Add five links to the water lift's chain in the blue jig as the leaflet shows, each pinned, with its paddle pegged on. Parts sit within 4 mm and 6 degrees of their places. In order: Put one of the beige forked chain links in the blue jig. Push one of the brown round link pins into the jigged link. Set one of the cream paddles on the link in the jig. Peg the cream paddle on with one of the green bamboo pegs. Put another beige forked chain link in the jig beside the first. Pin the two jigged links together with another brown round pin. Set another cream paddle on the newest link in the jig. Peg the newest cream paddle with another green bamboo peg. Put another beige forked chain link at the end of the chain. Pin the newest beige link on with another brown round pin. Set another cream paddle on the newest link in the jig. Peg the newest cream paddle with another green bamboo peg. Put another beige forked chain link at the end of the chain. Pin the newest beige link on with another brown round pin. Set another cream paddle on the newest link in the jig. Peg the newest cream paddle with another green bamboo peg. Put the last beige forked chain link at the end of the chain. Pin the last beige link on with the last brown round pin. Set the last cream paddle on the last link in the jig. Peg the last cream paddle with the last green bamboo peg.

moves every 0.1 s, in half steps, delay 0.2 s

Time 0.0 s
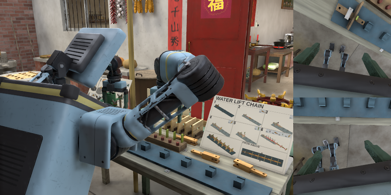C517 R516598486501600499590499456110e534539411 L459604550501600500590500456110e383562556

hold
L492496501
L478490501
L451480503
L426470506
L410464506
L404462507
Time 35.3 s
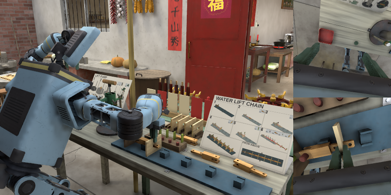C517 R504650542501600500575499434007e484594469 L373576670501600500577499436110e307557681

R493502507
hold
hold
R500502500500500500514
hold
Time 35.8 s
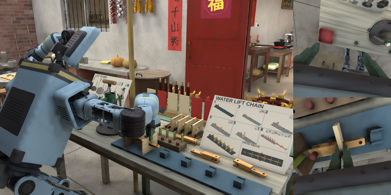C517 R501650545500600500575500434007e485594470 L373576670501600500577499436110e307557681

hold
hold
hold
hold
R500482500
R500462500
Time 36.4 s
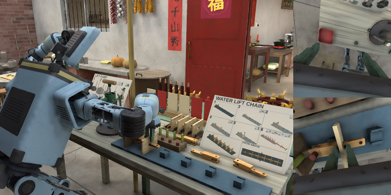C517 R501650545500600500575500434021e485594470 L373576670501600500577499436110e307557681

R501438510
R503424525500500500503
R508444558
R514476589
R516496603e557460595 Le502500500
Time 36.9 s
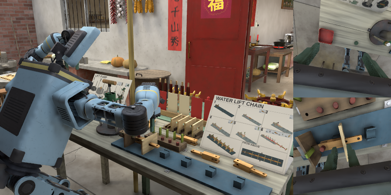C517 R501636549501600500575500434023e487592473 L373575670501600500577499436110e307557681

R516500605500498500504
R516498603
R514504601500500500500
R513518593
R512534576
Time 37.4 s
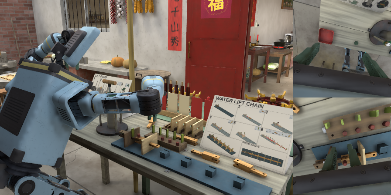C517 R506635580500600499576500435028e502581504 L373576670501600500577500436110e307557681

R506540545e508500546
R502536514502500498503
R502522500
R500508498500500500500
hold
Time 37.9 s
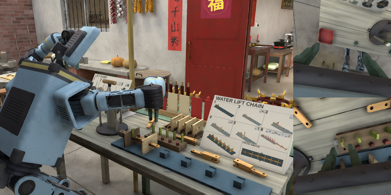C517 R507643591500600500576500435031e505582515 L373576670501600500577499436110e307557681

hold
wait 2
R500508500
R502518500
R502528500
R502532500500498500500
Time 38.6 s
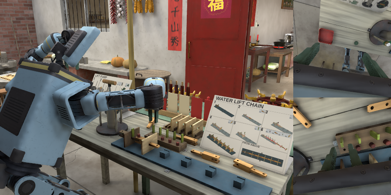C517 R507644591500600500576500435031e505582515 L373576670501600500577499436110e307557681

R500528500
R500520500
R500510500
hold
hold
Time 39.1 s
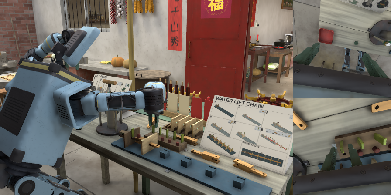C517 R507651591500600500576500435031e505585515 L373576670501600500577499436110e307557681

R500500500500500500469
hold
hold
hold
hold
hold
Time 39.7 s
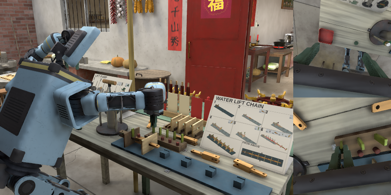C517 R507651591500600500576500435006e505585515 L373576670501600500577499436110e307557681

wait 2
R500486500
R500468500
R500442498
R501422494e495470491
R509418477e493470479
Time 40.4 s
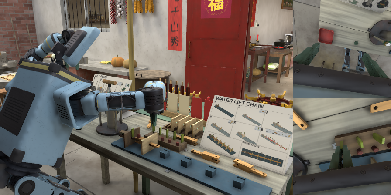C517 R507646591500600500576500435005e505583515 L373576670501600500577499436110e307557681

R520426458
R531458436
R540488419
R541502411
R537500408
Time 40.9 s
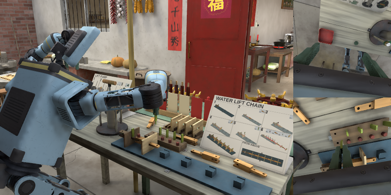C517 R513629580500600500576500435005e502581502 L373576670501600500577499436110e307557681

R525500405
R507500406
R473500417
R443502433
R429510448
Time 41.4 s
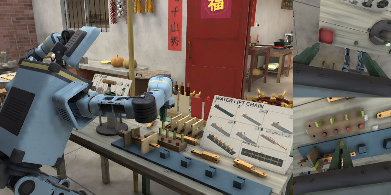C517 R519629554500600500576500435005e493588481 L373576670501600500577499436110e307557681

R433520458500502502500
R457528474e472522470
R481528489e486514486
R496518499e494508497
R500506502
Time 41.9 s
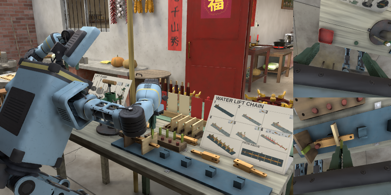C517 R504634543500600500576500435005e484594470 L373576670501600500577499436110e307558681

hold
hold
R495506505500498500500
R493512509
R495516507
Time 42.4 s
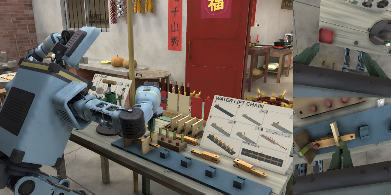C517 R503635543500600500576500435005e485594470 L373576670501600500577499436110e307557681

R498518502
R498522500
R500526500
R500524500
R500518500
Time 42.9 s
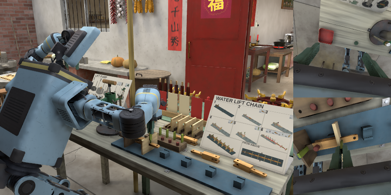C517 R502641544500600500576500435005e485594470 L373576670501600500577499436110e307557681

R500510500
hold
hold
R500500500500500500515
hold
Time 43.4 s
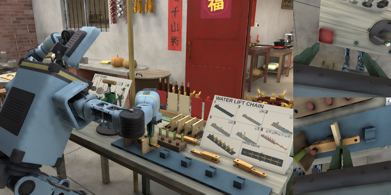C517 R502644544500600500576500435005e484594470 L373576670501600500577499436110e307557681

hold
hold
hold
hold
R500484500
R501468508500498500504
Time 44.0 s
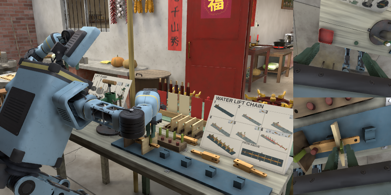C517 R502644544500600500576500435020e484594470 L373576670501600500577499436110e307557681

R502468543500494500500
R503476579500490500504
R504486600500488500500
R503496607500488500504
R503500607500488500500e547464599
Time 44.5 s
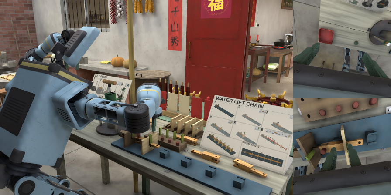C517 R503637556500600500580500440028e494588483 L373576670501600500577499436110e307557681

R503500605500486500505e538466602
R505498608502486498500e530472605
R503500607502486498504e522476604
R503500605500488500500e514478603
R503500607500488500504
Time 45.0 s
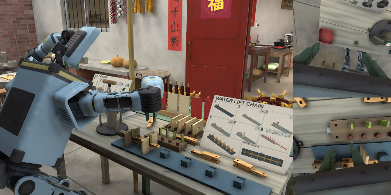C517 R504637583500600499586500449037e503581506 L373576670501600500577500436110e307557681

R503500607502486498500
R503498607502486498505
R505498606502488500500
R505500606502488500504e478496602
R505508606500486498500
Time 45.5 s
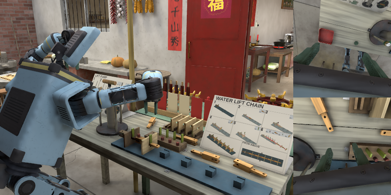C517 R504637616500600499592500461050e503578542 L373576670501600500577500436110e307557681

R504518600500486498500
R504548573
R504576543502496498500
R505570519502496498500
R503546505
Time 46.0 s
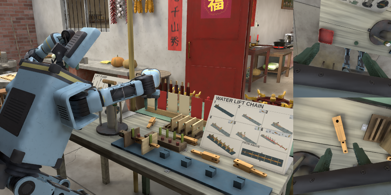C517 R505645640500600499596500471054e495584565 L373576670501600500577499436110e307558681

R502522500
hold
hold
hold
R502512500 Le495492495
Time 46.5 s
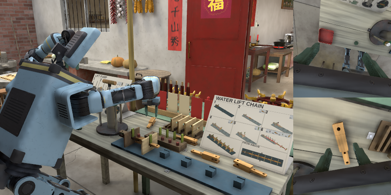C517 R505654642500600500596500472054e495588566 L373576670501600500577499436110e307558681

R502528500
R500542500
R502548500
R502542500
R500528500
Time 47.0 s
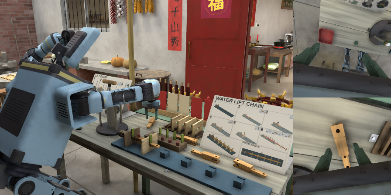C517 R506662642500600500596500472054e495592567 L373576670501600500577499436110e307557681

R500512500
hold
hold
R500500500500500500460
R500500500500500500460
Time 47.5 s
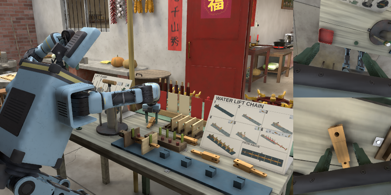C517 R506666642500600500596500472054e495594567 L373576670501600500577499436110e307557681

R500500500500500500460
R500500500500500500468
hold
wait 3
R500486498
R501466496
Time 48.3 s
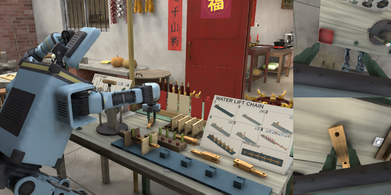C517 R506666642500600500596500472027e495594567 L373576670501600500577499436110e307557681

R504438486500496500500
R506420471500490500500e517452468
R513422447500484500500
R518436426498478502500
R522456412498472502500
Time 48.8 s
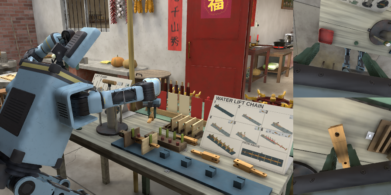C517 R507651637501600501597499477027e499585559 L373576670501600500577499436110e307557681

R523470404500470502500
R524484400500468500500e520490402 Le502500500
R526490401498468500500e513496405
R526496399498468502500e507504406
R526500399500468502500e501506403
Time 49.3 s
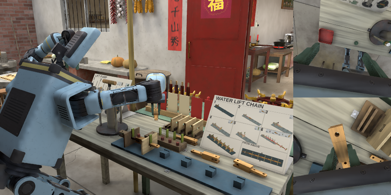C517 R513642612501600501600499505027e505582533 L373576670501600500577499436110e307557681

R524502400500468500500
R524500398498468500500
R526500399498468500500
R526500399500468500500
R526500401500468500500
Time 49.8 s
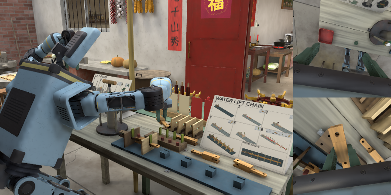C517 R520642584500600500594500535027e503585506 L373576670501600500577499436110e307557681

R526500401500468500500
R524502400500468500500
R524506400498470500500
R524510402498470500500
R523512410500472500500
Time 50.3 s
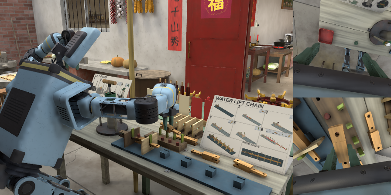C517 R528642556500600501579499562027e495590484 L373576670501600500577499436110e307557681

R517514436500478500500
R511516463498488500500
R504510484498494500500
hold
R500500500
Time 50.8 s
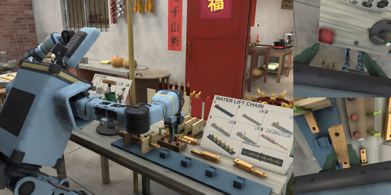C517 R532645538500600500565500576027e489593475 L373576670501600500577499436110e307557681

hold
R498500498
R493504489
R487508476
R474516456500502500500e467518461 Le502500500
R466522441e453522449
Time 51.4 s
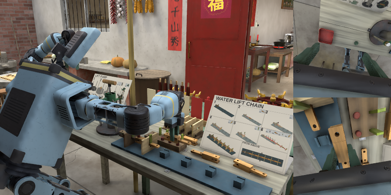C517 R531646536500600500565500576027e487593472 L373576670501600500577499436110e307557681

R471530449e457522460
R482536469e475510476
R491530489e489502490
R494522499e496502497
R491510507
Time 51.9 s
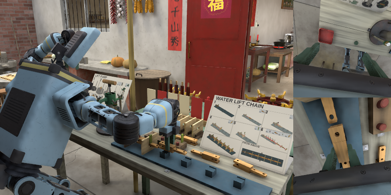C517 R525654525500600500565500576027e478597464 L373576670501600500577499436110e307557681

R486504512
R482502516
R481500518
R481502518
R484502514
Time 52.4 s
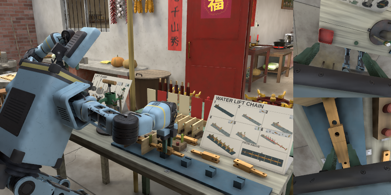C517 R521656528500600500565500576027e479597464 L373576670501600500577499436110e307557681

R491500509
hold
hold
R500502500500500500513
hold
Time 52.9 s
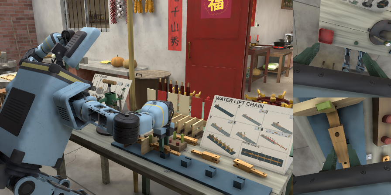C517 R518656530500600500565500576027e479597464 L373576670501600500577499436110e307557681

hold
hold
hold
hold
R500482500
R499462504
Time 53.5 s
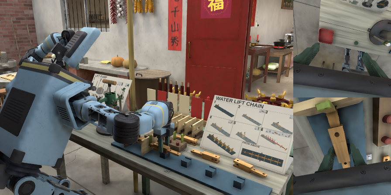C517 R518656530500600500565500576040e479597464 L373576670501600500577499436110e307557681

R498438516502508500500
R494424531500516500500
R489434553500526500500
R486458569500534502500
R488478575500536502500
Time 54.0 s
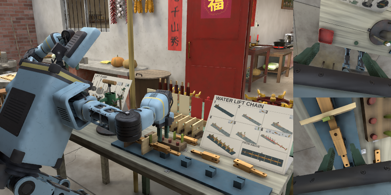C517 R517640537501600500574499567040e483594468 L373576670501600500577499436110e307557681

R487488577500538500497
R486496575500538500500
R486502575500538500500
R486510575500538500500
R486520575500536500500e532482563 Le500502500
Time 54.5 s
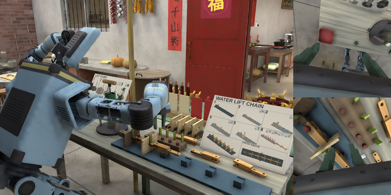C517 R513637556500600500591500540037e493590480 L373576670501600500577499436110e307557681

R488540571500534500500
R489554561502530500500
R493554537502520500500
R498540514
R500522502
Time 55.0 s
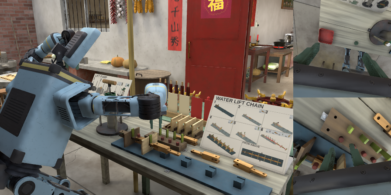C517 R510648575500600500600500509037e501588499 L373576670501600500577499436110e307557681

R500508500500500500500
hold
hold
R498508498
R498518498
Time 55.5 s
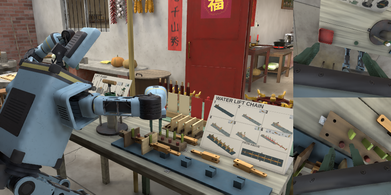C517 R510651575500600500600500508037e502588499 L373576670501600500577499436110e307557681

R498530498
R500536500
R500530500
R500520500
R500510500
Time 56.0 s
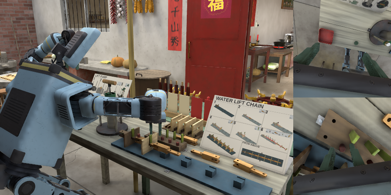C517 R509658575500600500600500508037e502590499 L373576670501600500577499436110e307557681

hold
hold
R500500500500500500463
hold
hold
hold
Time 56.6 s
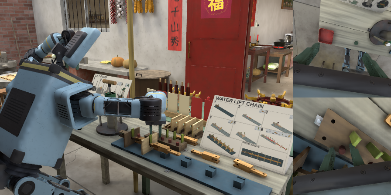C517 R509660575500600500600500508027e502591500 L373576670501600500577499436110e307557681

hold
hold
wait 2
R500486500
R500468500
R500442500e499480494
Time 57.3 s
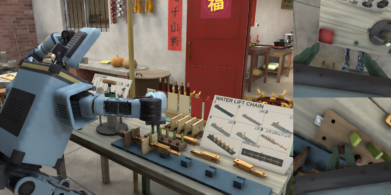C517 R509659575500600500600500508015e502591500 L373576670501600500577499436110e307557681

R498420498500502500500e497476494
R499408492500504500500e493478489
R498412484500508500500e492480485
R499438465500522502500
R502470446498534502500
